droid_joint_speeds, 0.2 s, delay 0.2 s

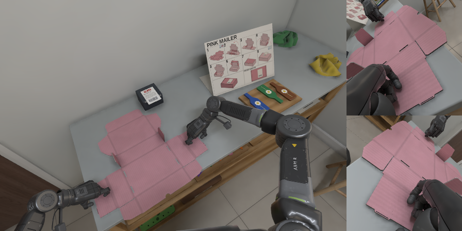R joints 101 55 -104 74 135 -67 -85, 545 -293 748, 0 5 -100, 0 100 5, 29, tips 16 17 107, 16 77 107, 6 44 74, -10 40 66, -21 39 59. L joints 90 53 -86 87 118 -61 -64, 532 206 748, 1 -5 -100, -6 100 -5, 29, tips 16 -16 107, 16 -77 108, 6 -44 74, -10 -40 66, -21 -39 60. Torso joints 154. Base. Camera 164 -11 1561, 56 -26 -78, -51 -86 -8

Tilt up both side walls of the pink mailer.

[0.01, -0.01, 0.01, 0.06, -0.02, 0.04, 0.07, 0.69, 0.000, 0.000, 0.000, 0.000, 0.000, 0.000, 0.000, 0.000, 0.000, 0.000, 0.000, 0.000, 0.000, 0.000, 0.000, 0.00, -0.03, 0.03, 0.04, -0.04, 0.01, 0.08, 0.70, 0.000, 0.000, 0.000, 0.000, 0.000, 0.000, 0.000, 0.000, 0.000, 0.000, 0.000, 0.000, 0.000, 0.000, 0.000, 0.000, 0.000, 0.000, 0.00]
